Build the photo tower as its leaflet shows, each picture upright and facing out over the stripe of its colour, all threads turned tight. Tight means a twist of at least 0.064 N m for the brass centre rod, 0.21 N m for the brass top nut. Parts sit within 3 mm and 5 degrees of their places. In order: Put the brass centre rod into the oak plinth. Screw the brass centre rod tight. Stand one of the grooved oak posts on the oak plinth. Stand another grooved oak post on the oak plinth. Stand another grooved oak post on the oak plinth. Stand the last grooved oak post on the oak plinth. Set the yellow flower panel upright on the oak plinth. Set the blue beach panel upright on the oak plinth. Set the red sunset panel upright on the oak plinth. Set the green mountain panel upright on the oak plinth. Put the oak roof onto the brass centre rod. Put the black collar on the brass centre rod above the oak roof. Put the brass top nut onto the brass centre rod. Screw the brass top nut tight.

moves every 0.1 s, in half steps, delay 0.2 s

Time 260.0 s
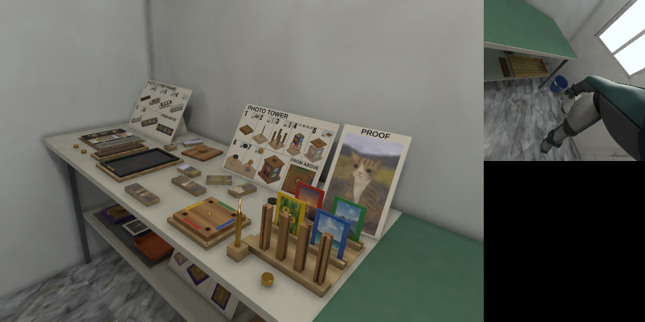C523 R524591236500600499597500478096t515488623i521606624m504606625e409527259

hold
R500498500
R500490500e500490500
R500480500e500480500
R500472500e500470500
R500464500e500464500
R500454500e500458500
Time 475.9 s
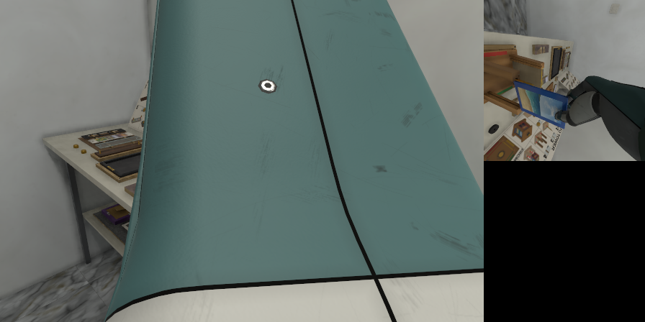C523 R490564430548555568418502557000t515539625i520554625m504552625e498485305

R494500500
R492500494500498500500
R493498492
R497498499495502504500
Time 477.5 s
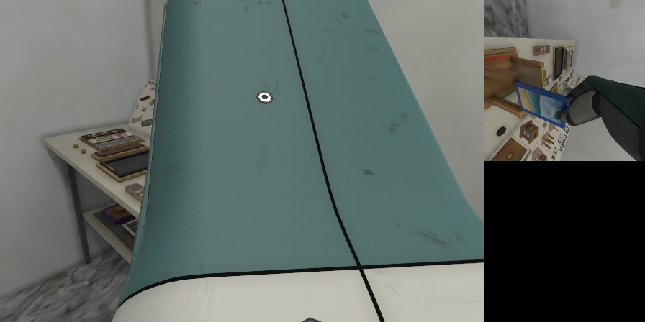C523 R491565432548562561420504560000t515539625i520554625m504552625e499487307

R497506503
hold
hold
R500500500
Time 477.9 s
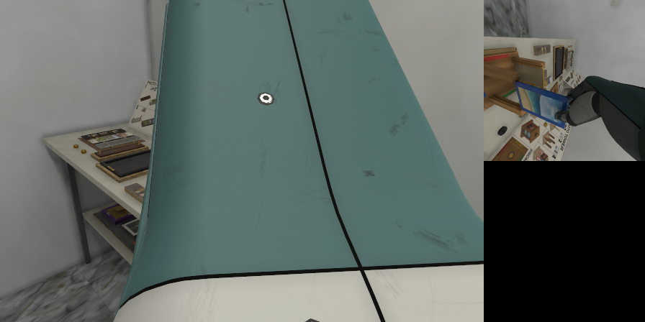C523 R491566432548563561420503560000t515539625i520554625m504552625e499487307

hold
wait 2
R498516501
R498534501499498498500
R496544501497498497500
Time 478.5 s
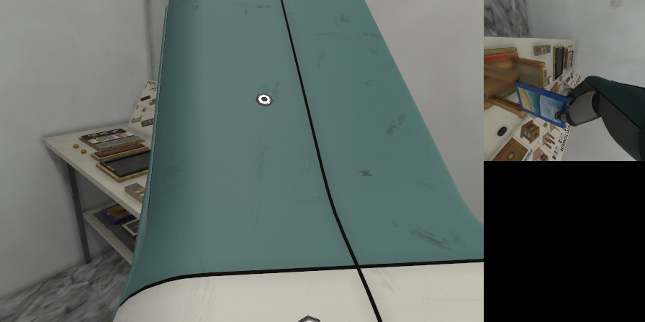C523 R491568432548562561420503560000t515539625i520554625m504552625e499488308

R496546501t499516493i500492497
R497556499
R499564498
R500568500
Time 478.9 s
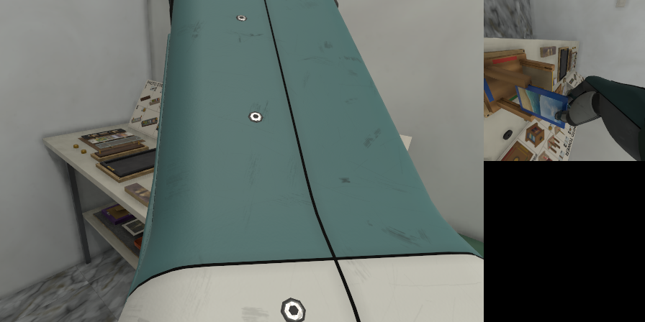C523 R490579432549563561419505559000t515540624i521554625m504552625e498493311

R500568500
R500560500
R499550498
R499536498
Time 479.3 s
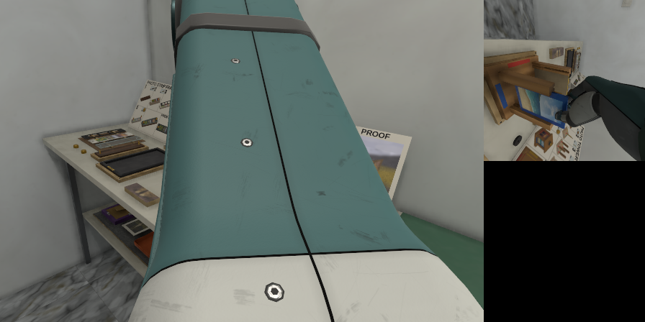C523 R491591432549563561419505559000t515540624i521554625m504552625e498500316

R497524499
R498510501
hold
hold
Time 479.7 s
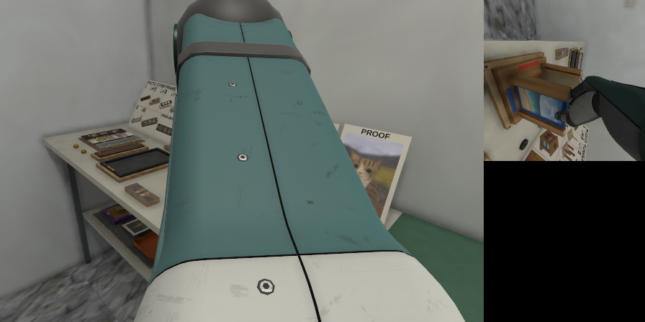C523 R490597432549563561419505559000t515540624i521554625m504552625e497504317

Rt500508497i500496498m501496498
Rt501500500i500499500m500499500
Rt500498500i500502500m500502500
Rt500496500i500504500m499505500
Rt500493500i500509500m500508499
Rt500493500m500509500
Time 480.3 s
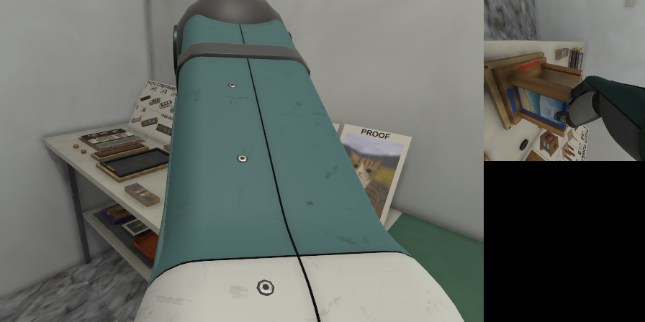C523 R490597432549563561419505559004t515537624i521556625m504554625e497504317

Rt500496500i500504500
hold
R500488500
R499470498501502502500
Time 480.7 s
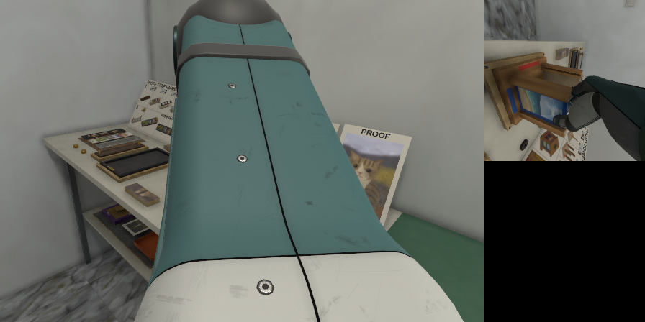C523 R490597432549563561419505559017t515531624i521563625m504563625e497504317

R497462497499506509500t500497500i500503500m500503500
R494468495498512520500
R492480494496518528500
R490488495498520532500
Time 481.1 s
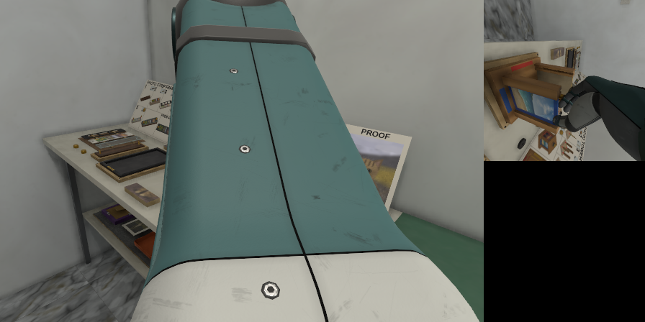C523 R490591431547566558422500562021t515529624i521565625m504565625e497500315

R490492495498520532500
R490492495495520531500
R492490494495520531500
R492490494497520530500
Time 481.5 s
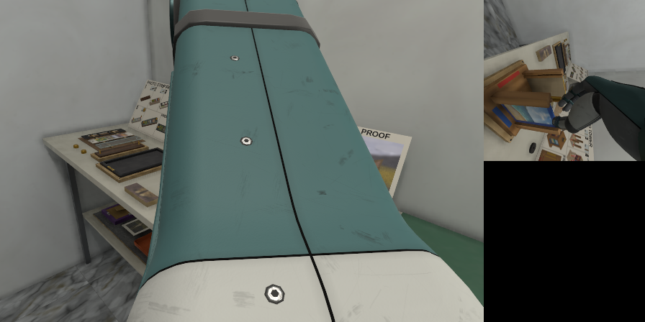C523 R487589430538578550434485573023t515528624i521566625m504566625e497498314

R492492494497520530500
R491494492497520530500
R491494492497520530500
R492494494497520530500
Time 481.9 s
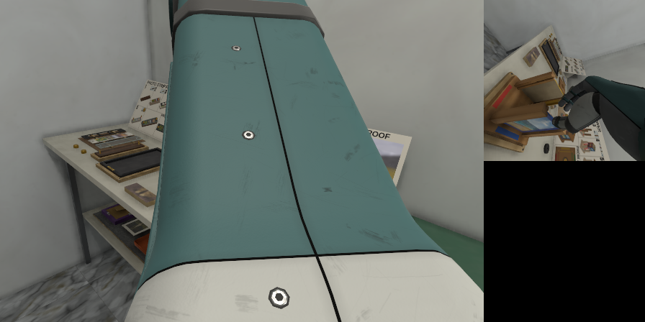C523 R485588428526587543450474582023t515528624i521566625m504566625e498496313

R492492494497520530500
R492494494497520530500
R491494492497520530500
R491494492497520530500
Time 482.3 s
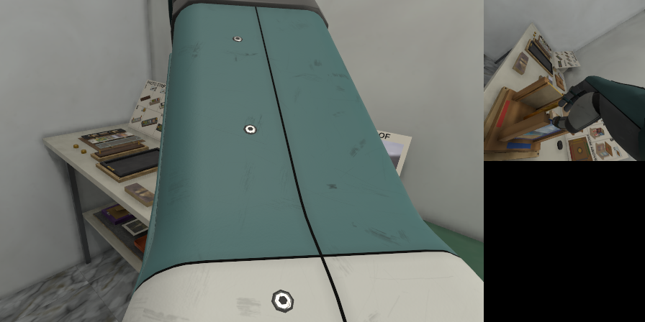C523 R483587427509592538471466590023t515528624i521566625m504566625e498494312

R491494492497520530500
R491494492495520531500
R492494494495520531500
R494494494497520530500
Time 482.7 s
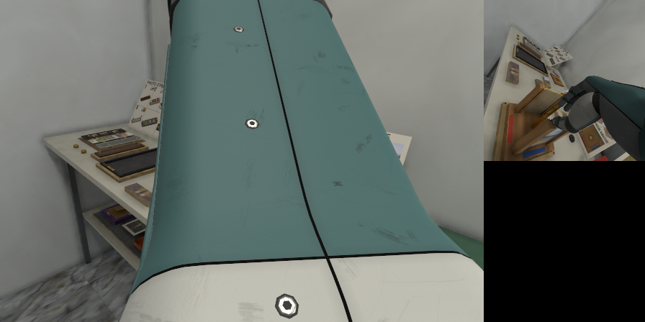C523 R480586425495594535490465593023t515528624i521566625m504566625e498493311

R493496492498520532500
R493496492498520532500
R491496492497520530500
R491494492497518530500
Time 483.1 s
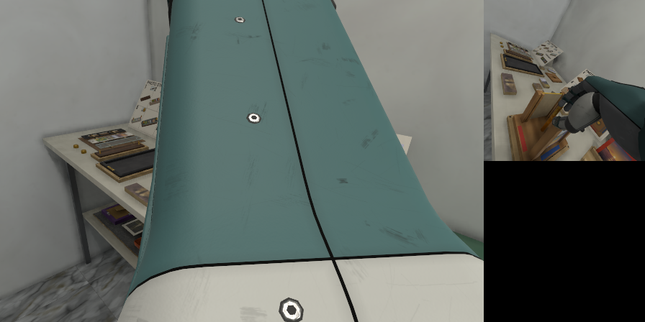C523 R478584424478591535512467594023t515528624i521566625m504566625e498491310

R491496492495518531500
R493496492495520531500
R493496492497520530500
R491496490497520530500
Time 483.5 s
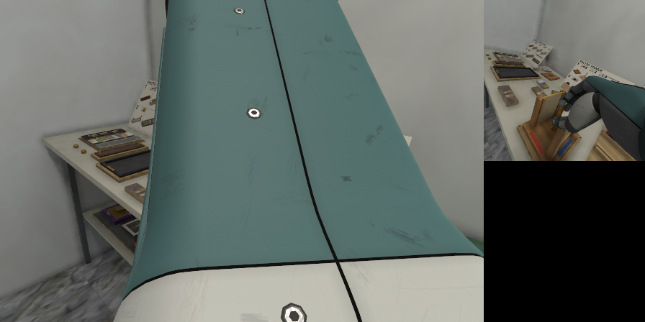C523 R476583422463586536532475592023t515528624i521566625m504566625e498490309

R491496490497518530500
R491496492497518530500
R491498492496516528500
R494498494497512522500
